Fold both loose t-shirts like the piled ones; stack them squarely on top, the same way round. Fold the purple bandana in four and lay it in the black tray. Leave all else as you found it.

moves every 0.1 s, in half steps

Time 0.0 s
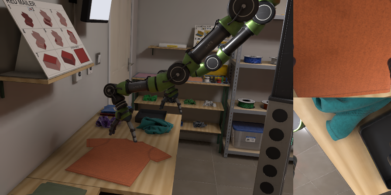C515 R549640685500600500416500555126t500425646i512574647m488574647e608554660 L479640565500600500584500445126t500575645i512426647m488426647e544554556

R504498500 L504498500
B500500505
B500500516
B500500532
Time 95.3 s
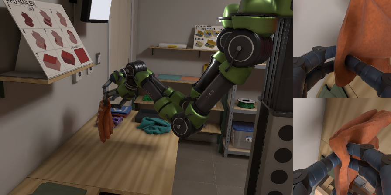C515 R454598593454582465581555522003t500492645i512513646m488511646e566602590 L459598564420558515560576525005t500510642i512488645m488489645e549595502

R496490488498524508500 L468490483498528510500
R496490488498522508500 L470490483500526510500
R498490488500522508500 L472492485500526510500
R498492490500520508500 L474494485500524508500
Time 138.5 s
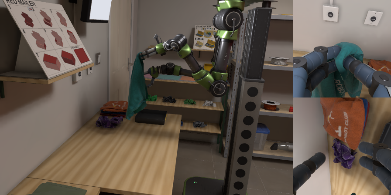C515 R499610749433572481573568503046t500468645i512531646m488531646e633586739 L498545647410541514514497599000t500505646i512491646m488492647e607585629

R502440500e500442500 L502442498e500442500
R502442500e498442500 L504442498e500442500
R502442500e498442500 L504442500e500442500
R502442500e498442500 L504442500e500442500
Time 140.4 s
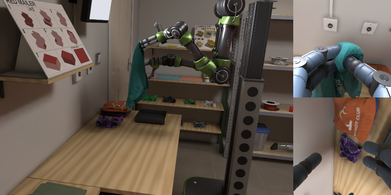C515 R499594748433571481571570508059t500462645i512538646m488537646e633567739 L498530646410541514514497599000t500505646i512491646m488492647e609567629

R509498470524474511500
R509498464526470511500
R511498460528468513500
R509498458528466513500
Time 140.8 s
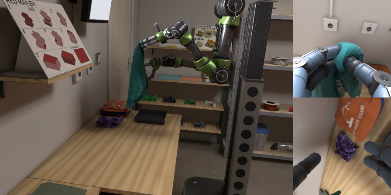C515 R500594743431570481565571527060t500461645i512538646m488538646e634567738 L498530646410541514514497599000t500505646i512491646m488492647e609567629

R509498460528466513500
R509498460528464513500
R507498460528464513500
R507498460528464513500
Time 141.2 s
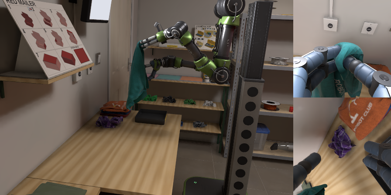C515 R501594736431569479553569549060t500461645i512538646m488538646e634567738 L498530646410541514514497599000t500505646i512491646m488492647e609567629

R505498460526466513500
R505498460526466513500
R503498458526466513500
R503500458526466513500
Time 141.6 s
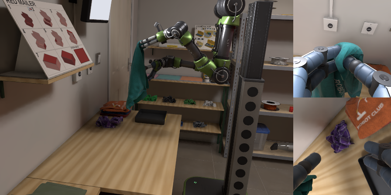C515 R502594730430567476537564568060t500461645i512538646m488538646e632567739 L498530646410541514514497599000t500505646i512491646m488492647e609567629

R503500460524464513500
R503500462524464515500
R503498462522464515500
R501498460520464515500
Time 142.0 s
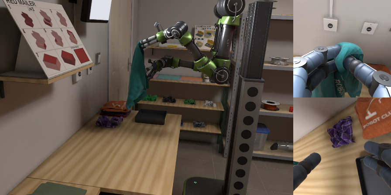C515 R502594723430565471518556581060t500461645i512538646m488538646e629567739 L498530646410541514514497599000t500505646i512491646m488492647e609567629

R501500462518464512500
R501502462518466512500
R501500464516466512500
R501502462516464514500
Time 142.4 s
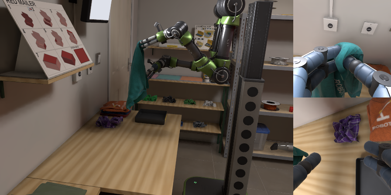C515 R502594717432564464499548588060t500461645i512538646m488538646e625567740 L498530646410541514514497599000t500505646i512491646m488492647e609567629

R501502462514464514500
R499502462514464514500
R499502462514466514500
R497500460514466516500
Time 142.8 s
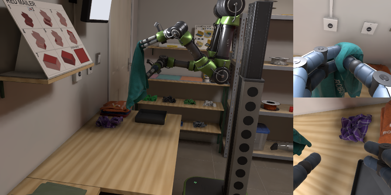C515 R501595711434561456478540589060t500461645i512539646m488538646e620566740 L498530646410541514514497599000t500505646i512491646m488492647e609567629

R497500460512466516500
R497502458512466516500
R497502458514466518500
R495502458514466518500
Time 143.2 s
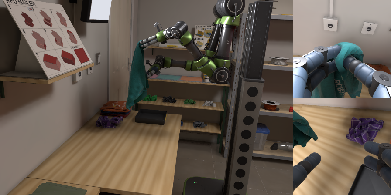C515 R501595704437559449459531586060t500461645i512539646m488538646e614565740 L498530646410541514514497599000t500505646i512491646m488492647e609567629

R493502456513466520500
R491502454513468520500
R491504454513468520500
R489504454514468518500
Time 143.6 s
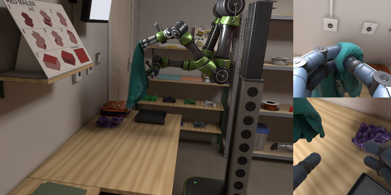C515 R499596698440556443443521580060t500461645i512539646m488538646e608564740 L498530646410541514514497599000t500505646i512491646m488492647e609567629

R487506454514468518500
R485506452511468520500
R485506452511468520500
R483506452511468520500
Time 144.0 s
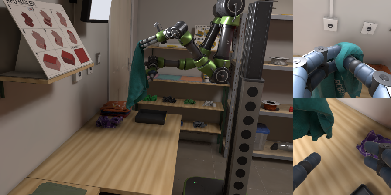C515 R497597689445554436427507568060t500461645i512539646m488538646e601561738 L498530646410541514514497599000t500505646i512491646m488492647e609567629

R481506449511468520500
R481508449509468520500
R481506451507470520500
R483506458508474518500
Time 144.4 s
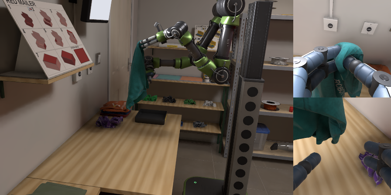C515 R493598681451552430416495554060t500461645i512539646m488538646e592558736 L498530646410541514514497599000t500505646i512491646m488492647e609567629

R487504466506480514500
R491502474506486510500
R496500484502490506500
hold
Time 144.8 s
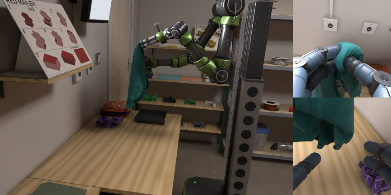C515 R491599676455550427412488546060t500461645i512539646m488538646e586555734 L498530646410541514514497599000t500505646i512491646m488492647e609567629

R502500498500498502500
hold
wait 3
R502498502
R502500504
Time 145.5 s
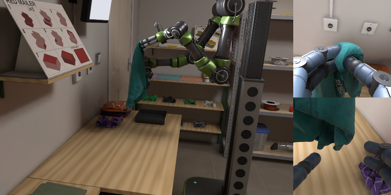C515 R491599676455550426412487545060t500461645i512539646m488538646e586555734 L498530646410541514514497599000t500505646i512491646m488492647e609567629

hold
hold
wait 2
R502500498502498502500t500505500i500495500m500495500
R500504494504498502500
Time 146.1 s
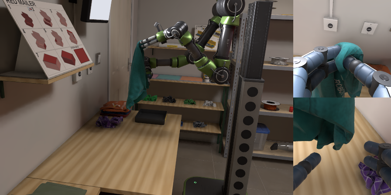C515 R491600676455550426412487545059t500462645i512538646m488537646e586555734 L498530646410541514514497599000t500505646i512491646m488492647e609567629

R500510488506496504500t500505500
R498514484508494506500t500502500i500499500m500499500
R497518480510494506500t500508499i500494500m500494500
R495520478510492506500t500502500i500498500m500498500
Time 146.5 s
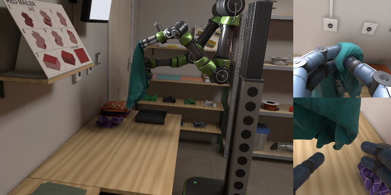C515 R490602674455552427411483542048t500468645i512533646m488533646e584554733 L498530646410541514514497599000t500505646i512491646m488492647e609567629

R495522476510494506500t500507499i500494500m500494500
R493522474508494506500t500497500i500501500m500501500
R491522472i500501500
R491522474504498502500t500496501
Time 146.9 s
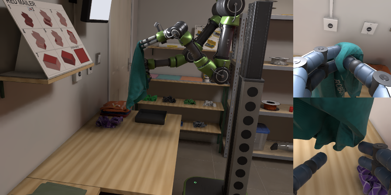C515 R489606670456554428410478538045t500469645i512531646m488531646e581551730 L498530646410541514514497599000t500505646i512491646m488492647e609567629

R489522474
R489520474
R489518476
R489514478
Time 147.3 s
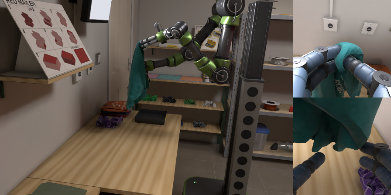C515 R487609665456554428410478538047t500467645i512532646m488532646e576548728 L498530646410541514514497599000t500505646i512491646m488492647e609567629

R490512482
R494508488
R496504492
hold
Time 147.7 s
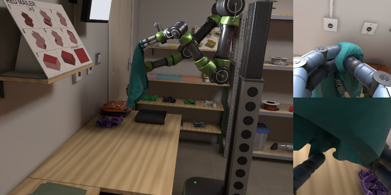C515 R485611663456554428410478538047t500467645i512532646m488532646e572544726 L498530646410541514514497599000t500505646i512491646m488492647e609567629

R502498500
hold
hold
hold
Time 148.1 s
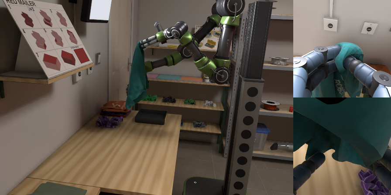C515 R485611663456554428410478538047t500467645i512532646m488532646e572544726 L498530646410541514514497599000t500505646i512491646m488492647e609567629

hold
hold
hold
hold
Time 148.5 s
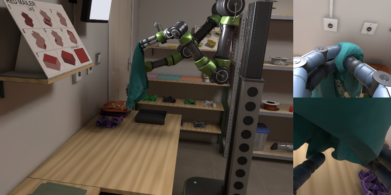C515 R485611663456554428410478538047t500467645i512532646m488532646e572544726 L498530646410541514514497599000t500505646i512491646m488492647e609567629

hold
hold
hold
hold
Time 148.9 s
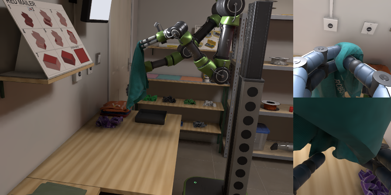C515 R485611663456554428410478538047t500467645i512532646m488532646e572544726 L498530646410541514514497599000t500505646i512491646m488492647e609567629

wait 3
Rt500502500i500499500m500499500
Rt500505500i500495500m500496500
Rt500505500
Rt500505500i500496500m500496500
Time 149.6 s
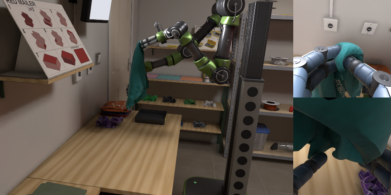C515 R485611663456554428410478538041t500471646i512528646m488529646e572544726 L498530646410541514514497599000t500505646i512491646m488492647e609567629

Rt500505500i500496500m500496500
Rt500505500i500496500m500496500
Rt500505500i500496500m500496500
Rt500505500i500496500m500496500
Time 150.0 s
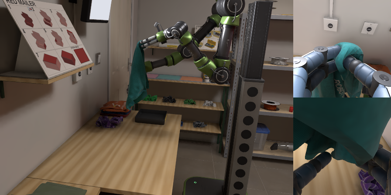C515 R485611663456554428410478538030t500477645i512524646m488525646e572544726 L498530646410541514514497599000t500505646i512491646m488492647e609567629

Rt500505500i500496500m500496500
Rt500505500i500496500m500496500
Rt500505500i500496500m500496500
Rt500505500i500496500m500496500
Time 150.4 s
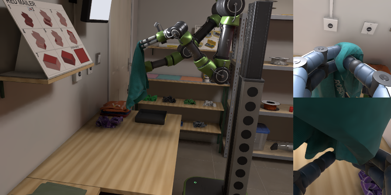C515 R485611663456554428410478538020t500483645i512519646m488520646e572544726 L498530646410541514514497599000t500505646i512491646m488492647e609567629

Rt500505500i500496500m500496500
Rt500505500i500496500m500496500
Rt500505500i500496500m500496500
Rt500505500i500496500m500496500
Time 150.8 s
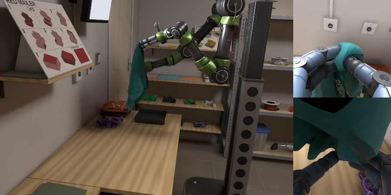C515 R485611663456554428410478538009t500489646i512515646m488515646e572544726 L498530646410541514514497599000t500505646i512491646m488492647e609567629

Rt500505500i500496500m500496500
Rt500505500i500496500m500496500
Rt500505500i500496500m500496500
Rt500506500i500495500m500495500
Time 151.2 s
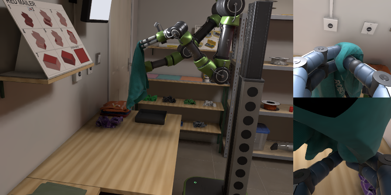C515 R485611663456554428410478538000t500494646i512511647m488512647e572544726 L498530646410541514514497599000t500505646i512491646m488492647e609567629

Ri500495500m500495500
Rt500502499i500494500m500494500
Ri500492499m500493499
Ri500491498m500492498
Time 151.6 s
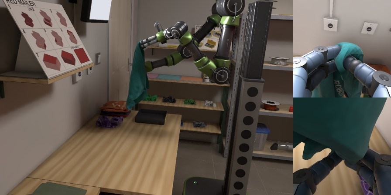C515 R485611663456554428410478538000t500493647i512509648m488509648e572544726 L498530646410541514514497599000t500505646i512491646m488492647e609567629

Ri500491498m500492498
Ri500494498m500492499
Rt500507497m500496498
Rt500516493i500489495m500490495
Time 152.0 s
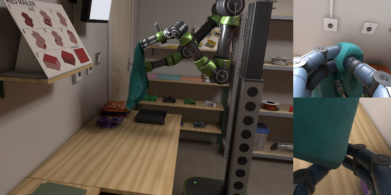C515 R485611663456554428410478538000t500492647i512506648m488506648e572544726 L498530646410541514514497599000t500505646i512491646m488492647e609567629

Rt500523487i500482491m500485491
Rt500526484i500479489m500482490
Rt500524485
Rm500487493
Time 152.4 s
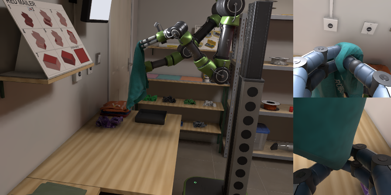C515 R485611663456554428410478538000t500496645i512506648m488500644e572544726 L498530646410541514514497599000t500505646i512491646m488492647e609567629

hold
Rm500488494
hold
hold
hold
hold
hold
hold
hold
hold
hold
hold
hold
hold
hold
hold
hold
hold
hold
hold
hold
hold
hold
hold
hold
hold
hold
hold
hold
Rt500523487
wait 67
R504496506 L502500502496502502500
R504494510502502502500 L502504502492504502500
R505492520502504502500 L500506502486506504500
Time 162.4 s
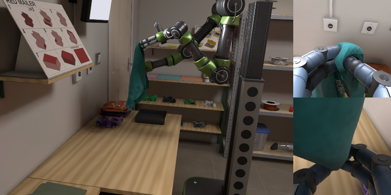C515 R485611663456554429410477538000t500496645i512507648m488500645e573545726 L498530646410540514515499599000t500505646i512491646m488492647e609567629

R505490526504506502500 L500510502480508503500
R507486536506508504500 L498512504474512505500
R507482540508510506500 L496516504470514507500
R509478546508512506500 L494518504468516507500
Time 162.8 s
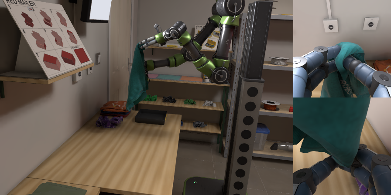C515 R485609669452556433413474541000t500496645i512507648m488500645e578549729 L497532646409539514521513597000t500505646i512491646m488492647e608567629

R509476548510512506500 L494518504466516507500
R511474552512510508500 L494518504466516507500
R511472554514510510500 L494518506466514507500
R510472556516510512500 L492518506466514505500
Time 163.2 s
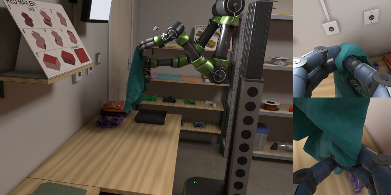C515 R486605677445558439416467544000t500496645i512507648m488500645e586555731 L496536647409539514528532591000t500505646i512491646m488492647e606567629

R510470558518510512500 L492518506468514505500
R510470558520510513500 L492516506470512505500
R510468556522510515500 L492516506470512505500
R508466556522510515500 L490516508472512505500
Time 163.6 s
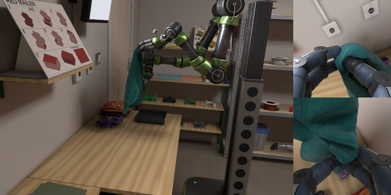C515 R487601686438559449422457544000t500496645i512507648m488500645e593558734 L494538648409538514532547582000t500505646i512491646m488492647e604566629

R510466556524510515500 L490516508472512505500
R510466556524510515500 L490516508474512505500
R508464556524510515500 L492514508474510505500
R511464554524510515500 L492514508474510505500
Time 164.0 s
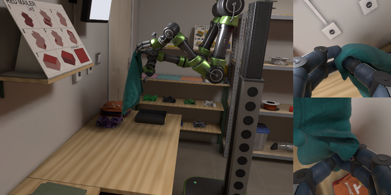C515 R488595695431560460428445542000t500496645i512507648m488500645e599561735 L492541649409538514536559572000t500505646i512491646m488492647e602566630

R511462554524510515500 L492514508474510505500
R511462552526508515500 L490514508474510505500
R511460552526508515500 L492514508474512505500
R511458550526510515500 L492516508474512503500
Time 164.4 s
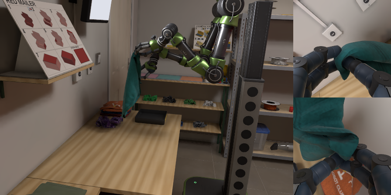C515 R490590704425559471434434537000t500496645i512507648m488500645e604562736 L490544650408537514538570561000t500505646i512491646m488492647e601566630

R511458548526510515500 L490516508472512503500
R511456546524510513500 L490516508472512505500
R511454546524510513500 L490516508470512505500
R511452546524510515500 L490516508470512505500
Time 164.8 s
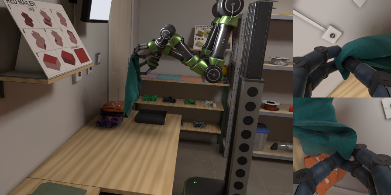C515 R491584710420557481440426532000t500496645i512507648m488500645e607563736 L488546651408537515539578548000t500505646i512491646m488492647e600566631

R511450544524510515500 L490516506470512505500
R511450542524508515500 L490516508472512505500
R509450540522508513500 L492516506472510505500
R509448540522508513500 L492516506472510503500
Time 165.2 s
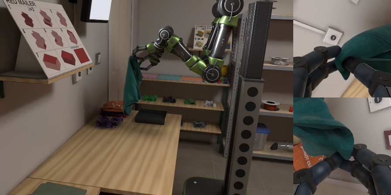C515 R492575718415552493448418524000t500496645i512507648m488500645e610564736 L486549652408537514540586531000t500505646i512491646m488492647e599566631

R509446538522510513500 L492516508472510503500
R509446538522510513500 L490516508472512503500
R509446536522510513500 L490516508472512505500
R509444534522508513500 L490516508472512505500
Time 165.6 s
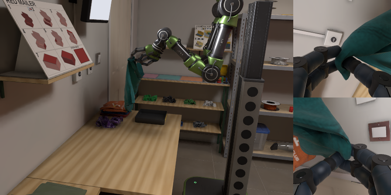C515 R493567725411546503455412516000t500496645i512507648m488500645e611564736 L484552653408537514539591515000t500505645i512491646m488492647e598566632

R509444532522508513500 L492516506472510505500
R509448530520508513500 L492514506474510503500
R507452526518508510500 L494512506476510503500
R505460520514506508500 L494508504482508504500
